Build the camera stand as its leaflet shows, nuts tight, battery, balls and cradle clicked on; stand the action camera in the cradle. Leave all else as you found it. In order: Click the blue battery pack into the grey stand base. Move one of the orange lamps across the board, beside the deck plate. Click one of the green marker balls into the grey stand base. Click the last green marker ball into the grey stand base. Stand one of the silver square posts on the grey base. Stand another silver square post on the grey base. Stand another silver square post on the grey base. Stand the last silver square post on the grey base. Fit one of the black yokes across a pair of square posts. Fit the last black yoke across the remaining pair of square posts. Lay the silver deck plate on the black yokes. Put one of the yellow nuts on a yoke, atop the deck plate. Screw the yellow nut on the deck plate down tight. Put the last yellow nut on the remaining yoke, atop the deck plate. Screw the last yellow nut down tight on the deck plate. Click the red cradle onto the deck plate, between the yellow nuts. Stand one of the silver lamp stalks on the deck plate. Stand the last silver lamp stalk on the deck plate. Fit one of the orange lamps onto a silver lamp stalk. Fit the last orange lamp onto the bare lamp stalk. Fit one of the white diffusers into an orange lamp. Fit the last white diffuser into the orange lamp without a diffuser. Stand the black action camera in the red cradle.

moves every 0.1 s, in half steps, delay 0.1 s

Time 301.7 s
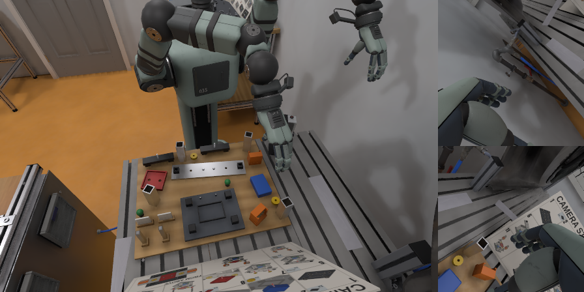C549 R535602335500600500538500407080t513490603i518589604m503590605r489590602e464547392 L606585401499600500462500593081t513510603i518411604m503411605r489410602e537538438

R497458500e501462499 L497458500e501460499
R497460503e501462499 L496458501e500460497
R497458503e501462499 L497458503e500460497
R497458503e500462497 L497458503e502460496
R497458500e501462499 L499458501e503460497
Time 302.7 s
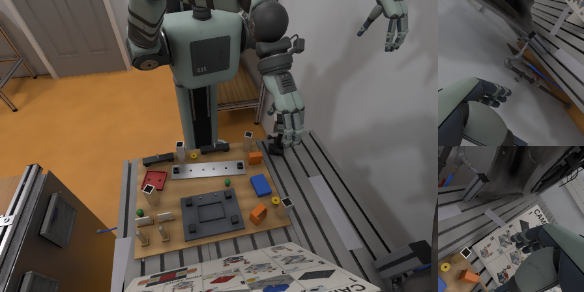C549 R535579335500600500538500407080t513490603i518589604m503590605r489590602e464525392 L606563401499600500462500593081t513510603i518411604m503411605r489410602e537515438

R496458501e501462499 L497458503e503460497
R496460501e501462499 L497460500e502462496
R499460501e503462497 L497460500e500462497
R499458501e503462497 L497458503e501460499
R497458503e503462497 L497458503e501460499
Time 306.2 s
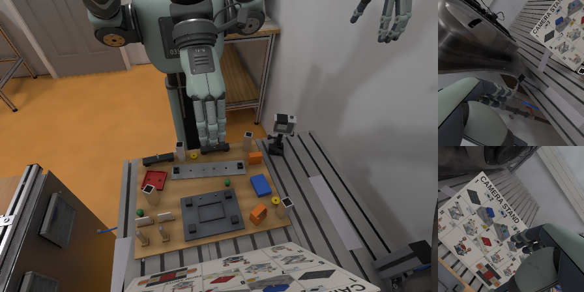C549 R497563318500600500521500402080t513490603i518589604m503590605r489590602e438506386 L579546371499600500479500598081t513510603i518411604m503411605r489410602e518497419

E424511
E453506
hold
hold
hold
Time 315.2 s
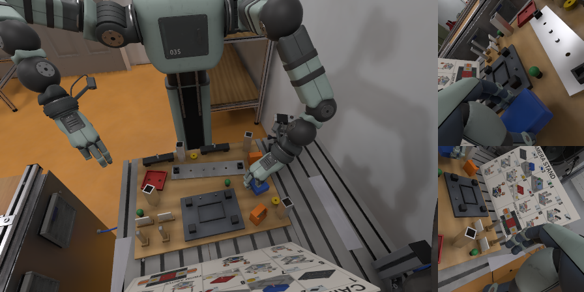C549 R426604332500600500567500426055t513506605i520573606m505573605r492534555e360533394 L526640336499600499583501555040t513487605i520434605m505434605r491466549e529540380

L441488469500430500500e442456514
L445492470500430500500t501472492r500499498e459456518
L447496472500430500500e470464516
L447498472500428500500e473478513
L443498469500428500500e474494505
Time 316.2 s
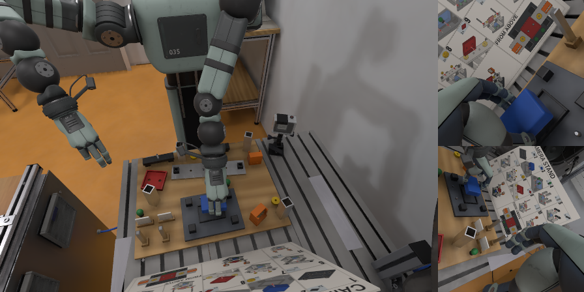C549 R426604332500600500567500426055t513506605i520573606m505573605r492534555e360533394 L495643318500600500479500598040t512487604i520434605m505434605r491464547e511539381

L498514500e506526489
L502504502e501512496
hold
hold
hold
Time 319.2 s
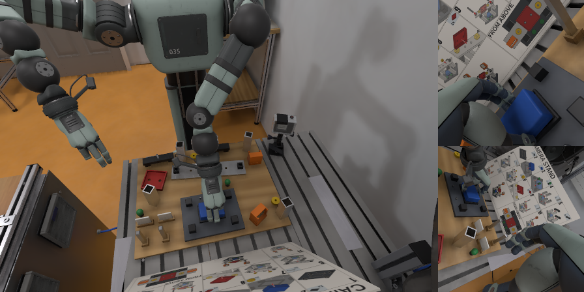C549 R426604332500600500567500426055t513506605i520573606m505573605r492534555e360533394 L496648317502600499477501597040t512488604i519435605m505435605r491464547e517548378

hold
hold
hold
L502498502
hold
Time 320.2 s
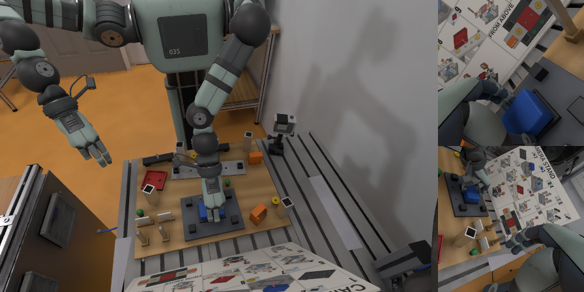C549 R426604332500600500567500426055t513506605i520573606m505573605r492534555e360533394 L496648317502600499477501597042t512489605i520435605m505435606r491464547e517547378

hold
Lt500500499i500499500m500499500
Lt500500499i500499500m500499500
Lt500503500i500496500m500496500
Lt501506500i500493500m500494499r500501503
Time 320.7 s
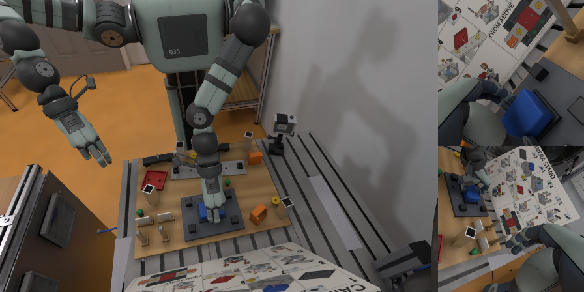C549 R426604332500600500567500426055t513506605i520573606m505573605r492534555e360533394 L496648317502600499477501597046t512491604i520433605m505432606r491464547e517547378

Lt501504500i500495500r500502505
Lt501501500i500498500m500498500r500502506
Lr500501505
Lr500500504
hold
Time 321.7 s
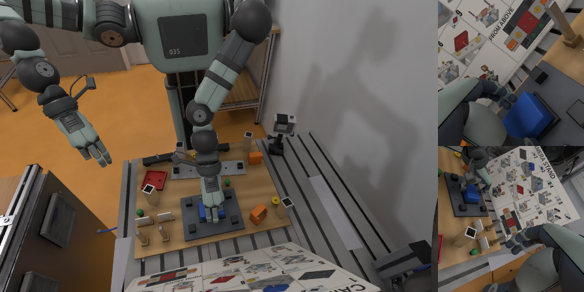C549 R426604332500600500567500426055t513506605i520573606m505573605r492534555e360533394 L495645317500600501478499598053t513494604i520428605m505428605r491466555e518545378

L502496502
Lt500498500i500501500m500501500
Lt500494500i500505500m500504500
Lt500491500i500508500m500508500
Lt500489500i500510500m500510500
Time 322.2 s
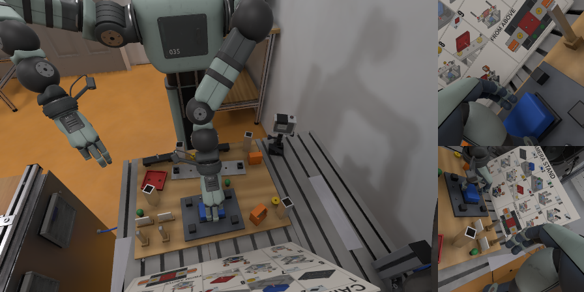C549 R426604332500600500567500426055t513506605i520573606m505573605r492534555e360533394 L495645317500600501478499598045t513489604i520432605m505432605r491466555e518545378

Lt500489500i500502500m500511499
Lt500497500i500502500m500502499
Lt500497500i500502500m500501499r500500499
Lm500501499r500500498
Lt500496499i500506499m500505499
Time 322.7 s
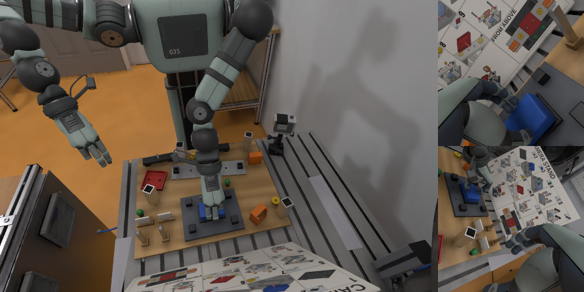C549 R426604332500600500567500426055t513506605i520573606m505573605r492534555e360533394 L495645317500600501478499598035t513482604i520434606m505435605r491466554e518545379

hold
Lt500496499
hold
L501504506
L501508506
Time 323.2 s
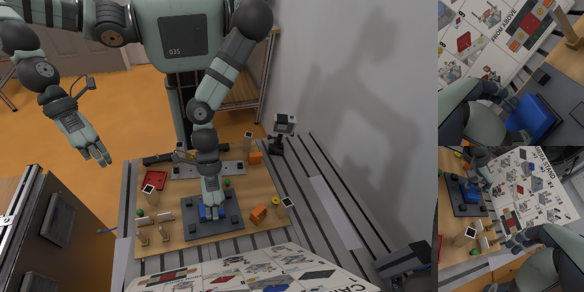C549 R426604332500600500567500426055t513506605i520573606m505573605r492534555e360533394 L495645317500600501478499597034t513482604i520435605m505436605r491466553e518545379

L501514506
L501518506
L503520507
L503524507t501493499i499505500m500505499r500500499
L503528507t501492499i499506500m500506499
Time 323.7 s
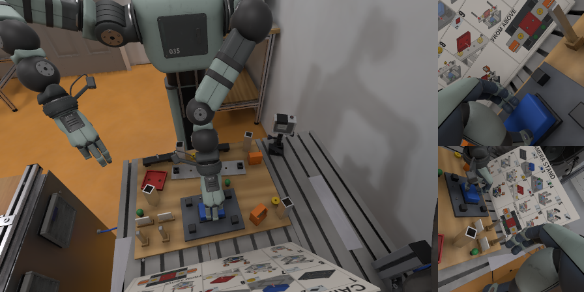C549 R426604332500600500567500426055t513506605i520573606m505573605r492534555e360533394 L495646317500600500478500598033t513483604i520437605m506436604r491466553e518546378

L506526510502500500500t501490499
L506528510
Lt501488498i499506499m500507499r500499499
L502502498500500500500
Lt501486497i499507499m499508498
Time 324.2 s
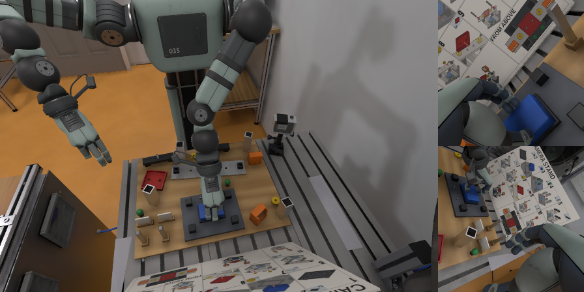C549 R426604333500600500567500426055t513506605i520573606m505573605r492534555e360533393 L495646317499600500478500598032t513482604i520438605m506436605r491465552e518546378

Lt501485497m499509498r500500499
Lt501482496i500506499
Lt502481496m500509498
Lt502480495i500507498
L504500501m500510497
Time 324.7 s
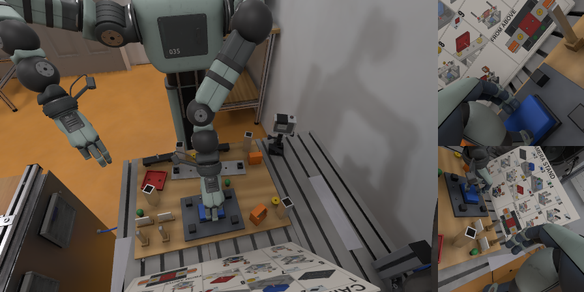C549 R426604332500600500567500426055t513506605i520573606m505573605r492534555e360533394 L495646316499600499478500597032t513483604i519440605m505438605r491465551e518546378

L512488501500506500500t501486497i500503499m500505498
L526474502500516500500t501500500i500494501m500496500r500501503
L551464499498534500500t499511500i500487500m500489500r500501504
L565470502500554500500t499519501i500485501m500486501r500501504
L569480501500564500500i500491500
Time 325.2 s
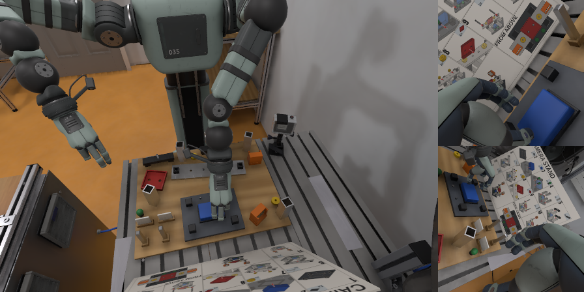C549 R426604332500600500567500426055t513506605i520573606m505573605r492534555e360533394 L506640316500600500508500600052t513492604i520427605m506428605r492466555e530539381

L566486500500566500500r500500501
L562490499500566500500
L562492499500566502500
L566494500500562502500
L567498500500556500500
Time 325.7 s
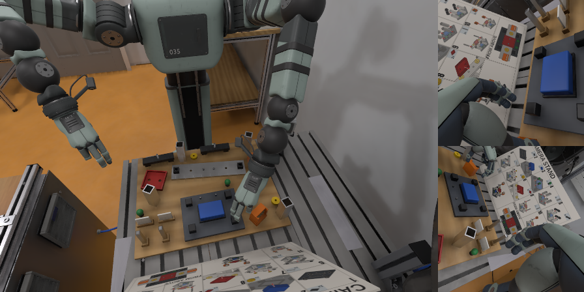C549 R426604332500600500567500426055t513506605i520573606m505573605r492534555e360533394 L521638316500600500559500580057t513496604i520426605m506426605r492466555e548541385

L551506501500538500500
L530514502500518500500
L514512503
hold
hold
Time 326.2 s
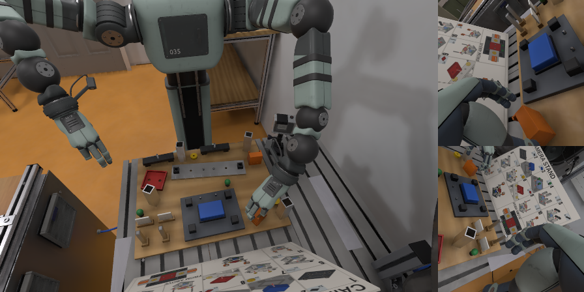C549 R426604332500600500567500426055t513506605i520573606m505573605r492534555e360533394 L529640316500600500573500568057t513496604i520426605m506426605r492466555e552546385

hold
L500506500
L500516500
L500526500498500502500
L500528500t500497500i500501500m500502500
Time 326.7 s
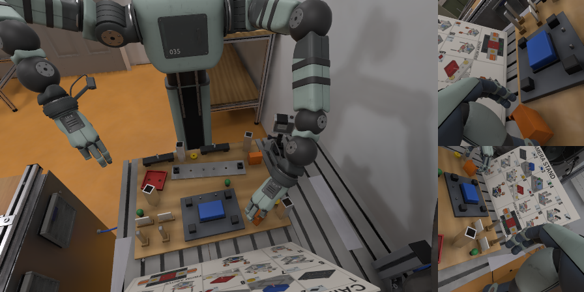C549 R426604332500600500567500426055t513506605i520573606m505573605r492534555e360533394 L529645315500600499573501568057t513496604i520426605m506426605r492466555e552549384

L502524502t500493500i500505500m500505500
L502516502t500490500i500508500m500509500
Lt500495500i500510500m500510500
Lt500496500i500505500m500505500
Lt500501500i500505500m499500500
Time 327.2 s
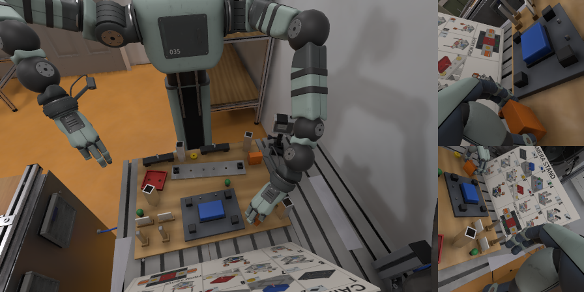C549 R426604332500600500567500426055t513506605i520573606m505573605r492534555e360533394 L529648315500600499573501568042t513489604i520434606m506435605r492466555e552552383

Lt500493499i500502499m500502499
L499496504t501485498i500505499m500506498r500500498
L501486506500498500500t501478496i499508498m500510497
L500474510500490500500i499509499r500500497
L500472520500470500500i499511499m499511498
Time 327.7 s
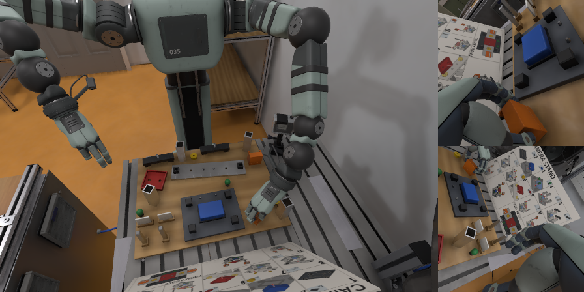C549 R426604332500600500567500426055t513506605i520573606m505573605r492534555e360533394 L529645316500600499571501571039t513486604i520435605m505435605r492466553e552549384

L500478531500450500500t502480496r500500498
L499484534500436500500r500500498
L499490534500430500500i499510498r500500498e496464511
L499494533500428500500
L501496531500428500500m500510497r500499498
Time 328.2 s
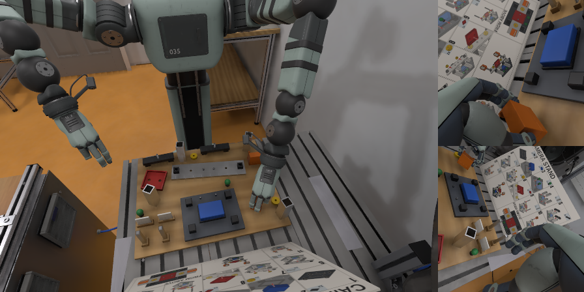C549 R426604332500600500567500426055t513506605i520573606m505573605r492534555e360533394 L528642324499600499519501598039t513487604i520436605m505436605r492466550e551536388

L500498529500428500500
L498498526500428500500
L498498528500428500500r500499498
L500498529500426500500
L500500529500426500500
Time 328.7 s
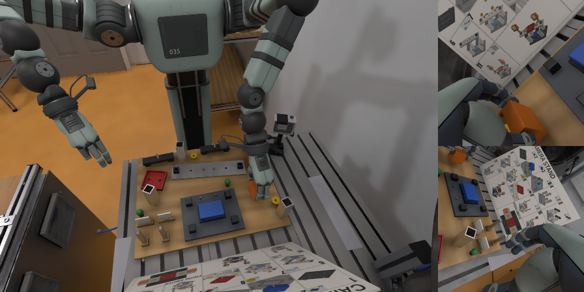C549 R426604332500600500567500426055t513506605i520573606m505573605r492534555e360533394 L528641331499600499453501588039t513487604i520436605m505436605r491465548e538535384

L500500531502426500500
L499502533502426500500
L499502534500428500500
L499504534500434500500
L499506533500444500500
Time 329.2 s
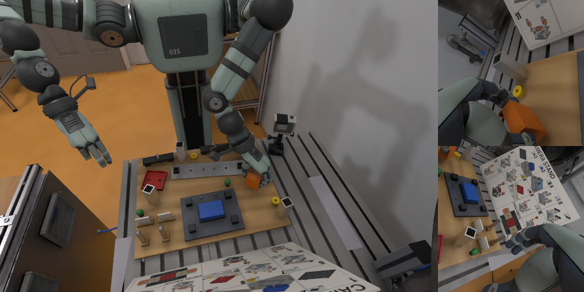C549 R426604332500600500567500426055t513506605i520573606m505573605r492534555e360533394 L527642340499600499409500540039t513487604i520436605m505436605r491465547e526541380

L500510527500462500500e475518493
L500512518500480500500e478512495
L500508510502492500500e488508497
L501504504
L502500500500500500500
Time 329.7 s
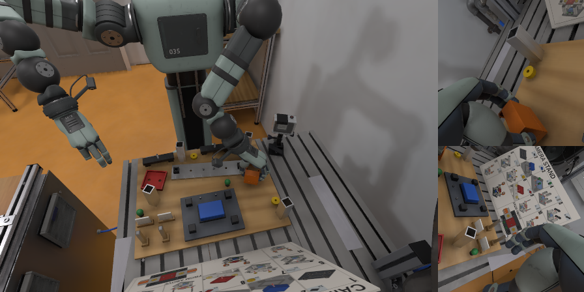C549 R426604332500600500567500426055t513506605i520573606m505573605r492534555e360533394 L527644343500600500402500522039t513487604i520436605m505436605r491465547e522543379

hold
L502498502
L502502502
L502506502t500479495r500499499
L502508502
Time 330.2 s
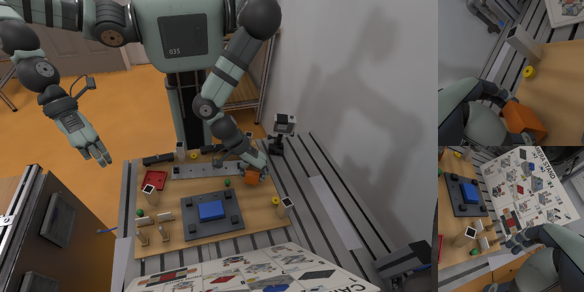C549 R426604332500600500567500426055t513506605i520573606m505573605r492534555e360533394 L527645343500600500402500522039t513487604i520436605m505436605r491464547e522544379

L502508502
L502508502
L502508502
L502506502
L503506505
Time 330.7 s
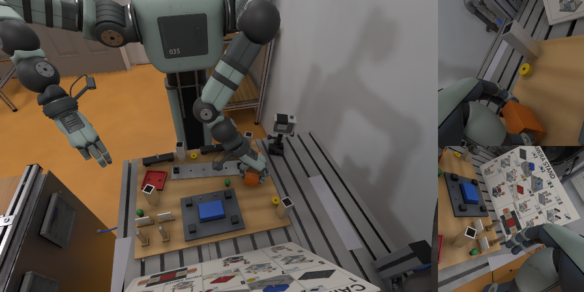C549 R426604332500600500567500426055t513506605i520573606m505573605r492534555e360533394 L527648343500600500402500522039t512487604i520436605m505436605r491464546e522546378

L503508505
L502508502
L502498502
hold
Lt502479496
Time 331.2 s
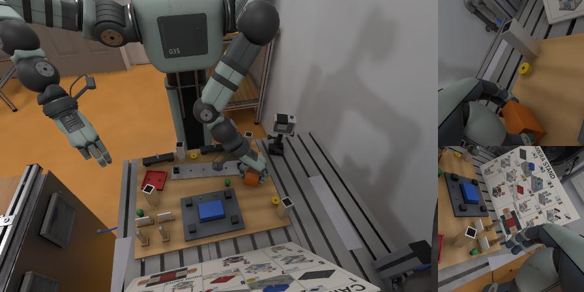C549 R426604332500600500567500426055t513506605i520573606m505573605r492534555e360533394 L527648343500600500402500522039t512487604i519436605m505436605r491464546e522546378

hold
hold
hold
R514516491500490500500t500503500i500498500m500497500 Lt501488498i500505499m500505499
R527534477500474500500t500506500i500494500m500493500 Lt500499500i500501500m500501500
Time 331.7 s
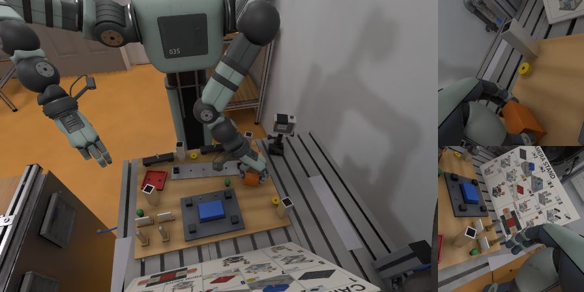C549 R427605331500600500569500428054t513506605i520573606m505573605r492534555e361533392 L527648343500600500402500522039t512487604i520436605m505436605r491464546e522546378

R534550466500452500500t500509500i500491500m500490500 Lt500501500i500499500m500499500
R539560461500434500500t500501500i500497500m500499500
R539564463500426500500t501511498i500496499m500495499 Lt500500499i500499500m500499500
R536562465498426498500t500499500i500499500m500499500 L502496502t500501500i500499500m500499500
R536562467498430498500t500503500i500495500m500495500 L501474504t500504500i500495500m500495500
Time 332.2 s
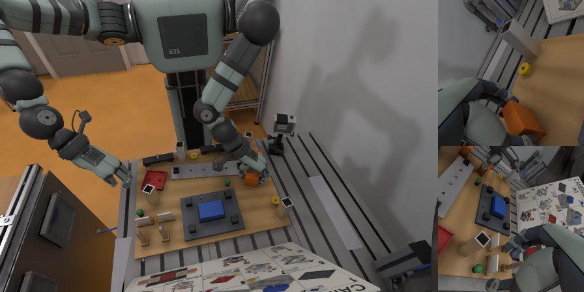C549 R437621321500600500598500479036t513516604i520565605m505565605r492534555e377536373 L527648343500600500402500522043t512490604i520434605m505434605r491464546e522546378

R533562470500438500500t500506500i500496500m500497500 L505450507500504500500t501507500i500493500m500493500r500501504
R525550481500460500500t502523494i499489498m500490497r500500498 L519428514500526500500t501504500r500503505
R514536493498482500500t500501500i500499500m500499500r500500501 L536414522500552500500t501498500i500501500m500501500r500502509
R506518501498494500500r500500501 L545420530500566500500t500490500i500505500m500505500r500501505
L546434534500572500500t500497500i500501500m500501500r500500504
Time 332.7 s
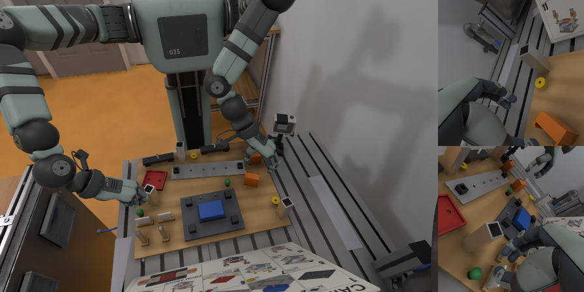C549 R442634316500600500599500513028t513520604i519561605m505561605r492534555e390544362 L534628348500600500419500559046t513489604i520431605m505431605r492466554e534526388

L546448533500574500500t500499500i501500500m501500500
L547454529500574500500t500501500i500501500m500501500
R502498500500500500500 L549458529502572498500e638486608
R502498502 L549460531502570498500i500501500
L550458533500570498500
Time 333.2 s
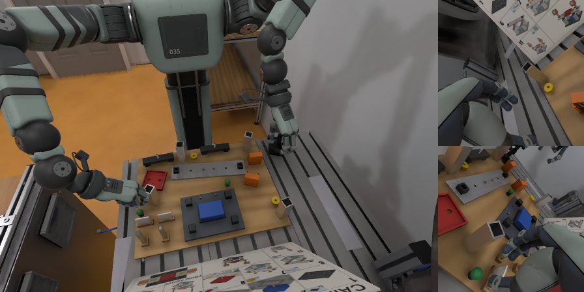C549 R442634315500600500599500513031t513517604i519561605m505561605r492534556e390545362 L546617355500600500467500595045t513490604i520432605m505432605r492466556e567517415

L552456536500572500500
L553454538502568500500
L554452536500564498500
L543460530500548498500
L530472523500528498500e521540543
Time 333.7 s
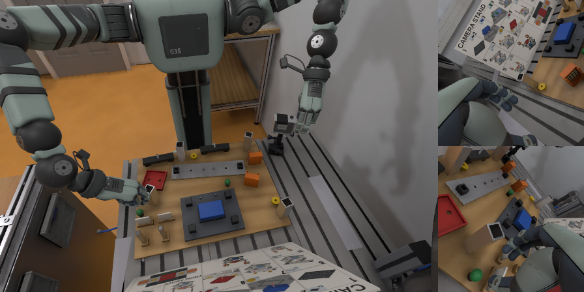C549 R442634316500600500599500513031t513517604i519561605m505561605r492534556e390545362 L559605364499600499525501597045t513490604i520432605m505432605r492466556e588530449

L515484514e516532520
L505494505e505512503
L502498502500500500500e499498496
Le498496498
hold
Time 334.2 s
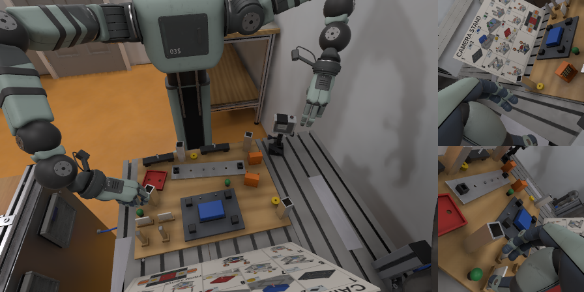C549 R442634316500600500599500513031t513517604i519561605m505561605r492534556e390545362 L561603365500600499530501595045t513490604i520432605m505432605r492466556e590534452

hold
hold
R498510502
R496522499
R498536500498500500500
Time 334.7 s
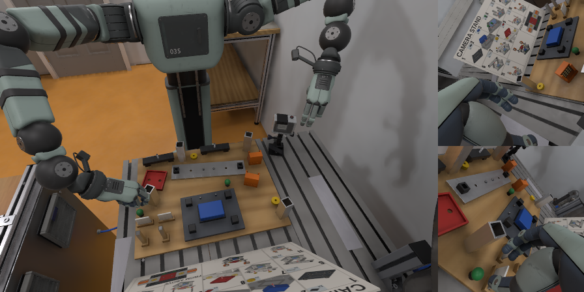C549 R442636315500600500599500513031t513517604i519561605m505561605r492534556e391546361 L561603365500600499530501595045t513490604i520432605m505432605r492466556e590534452

R498542500
R498546502
R500542502t500502500i500498500m500499500
R500532502t500506500i500495500m500495500
R498520502t500509500i500492500m500492500
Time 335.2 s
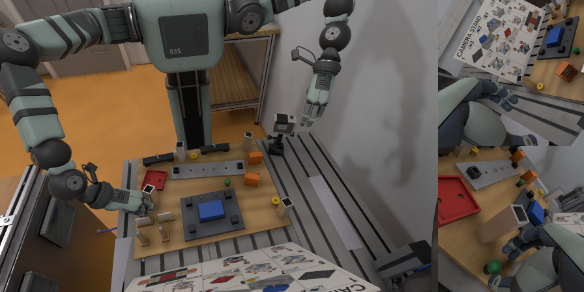C549 R442648315500600499599500513028t513519604i520560605m505560605r492534556e393554359 L561603365500600499530501595045t513490604i520432605m505432605r492466556e590534452

R498508502t500511500i500490500m500490500
Rt500502500i500499500m500499500
Rt500505498i500497499m500498499r500500499
Rt501509497i499495498m500497498r500500497
Rt501511496i499493498m500494498
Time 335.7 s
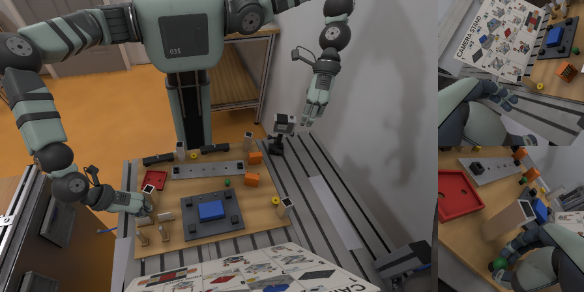C549 R442649315500600499599500513012t513528603i520553605m505553604r492534554e393555358 L561603365500600499530501595045t513490604i520432605m505432605r492466556e590534452

Rt501507498m500496499
R500490502t501505499i500496499m500498500r500500498
R500474502r500500498
R499450504r500500498
R499422504m500498499r500500498e484456515
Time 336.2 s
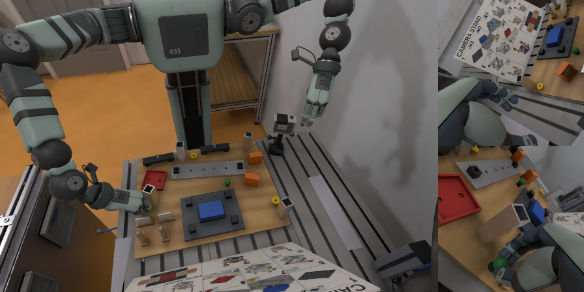C549 R442641315500600499599500512011t513529604i520552605m505552605r492534551e392550359 L561603365500600499530501595045t513490604i520432605m505432605r492466556e590534452

R515408507500498500500e490450516
R542408515500496500500i499495499m500497499r500501498
R569426521500496500500r500501498
R593452526500494500500i499496499
R604478531500494500500i499496499r500501499
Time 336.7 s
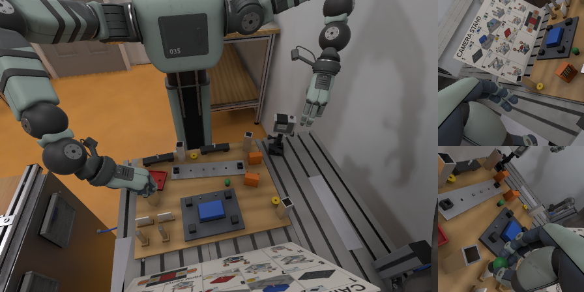C549 R456623319500600499599500516010t513528604i520552605m505551604r492535548e395538362 L561603365500600499530501595045t513490604i520432605m505432605r492466556e590534452

R607498533500494500500t501506498r500501499
R603518533500494500500
R596538529500494500500
R575560522
R542576513500498498500e541558480
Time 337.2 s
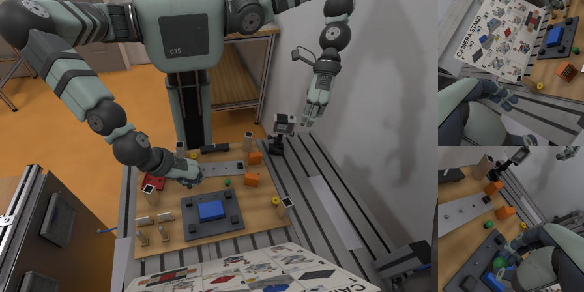C549 R483630327499600499598501521010t513528604i520552605m505551604r492536547e413543357 L561603365500600499530501595045t513490604i520432605m505432605r492466556e590534452

R515570505t501507499i499495499e522558484
R502550502t501506499e514540491
R498526502e507522495
R497508503e505512497
Re502506498
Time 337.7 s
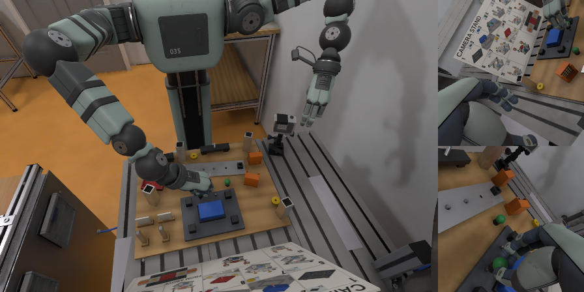C549 R486642327500600499598500521010t513528604i520552606m506551605r492536547e416551354 L561603365500600499530501595045t513490604i520432605m505432605r492466556e590534452

R498500502
hold
R496502501t501510497i499494498m499496498
R496504499498500500500t501512496i499493498m499495498
R496508499t502513496i499492498m500494498
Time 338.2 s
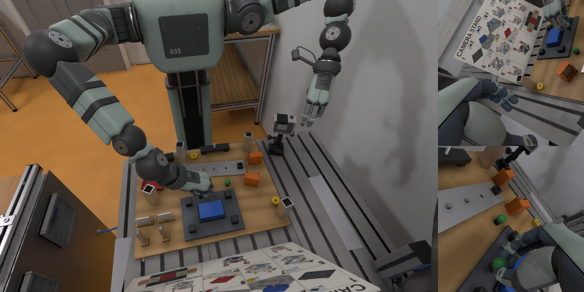C549 R485643327500600499598500521010t513529604i520552606m505551605r492536547e416552354 L561603365500600499530501595045t513490604i520432605m505432605r492466556e590534452

R496508501i499492497
R498508502t502512496m500493497
R498508502
R498508502
R498508502
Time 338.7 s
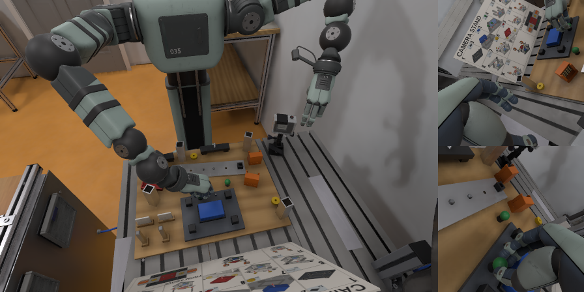C549 R485645327500600499598500521009t513529604i520551605m505551605r492536547e417554354 L561603365500600499530501595045t513490604i520432605m505432605r492466556e590534452

R498508502
R498510502t502514496
R498514502t502516494i499491497m500493496
R496518501t502518493m500492496
R496520501i498490497
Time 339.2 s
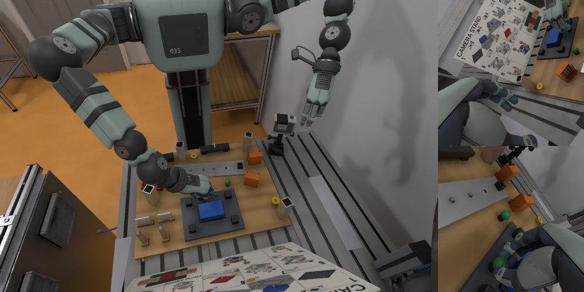C549 R485646327501600498598500521009t513529604i521551605m505550604r492536547e417555354 L561603366500600499530501595045t513490604i520432605m505432605r492466556e590534452

R496522501
R496524501t502519493m499492497
hold
hold
R496512499
